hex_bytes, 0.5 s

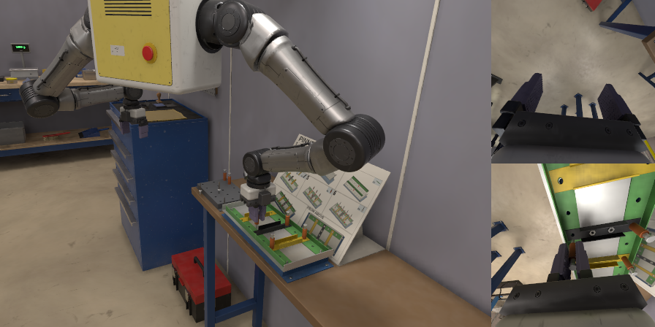R 51 530 962, 0 100 0, 88 0 48, 12. L -445 415 1427, 0 100 0, 86 0 -52, 94. Base. Camera 625, 1 35 94, 100 -3 0

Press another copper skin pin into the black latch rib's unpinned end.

80480485B800800800FEE800800800800800800000800800800
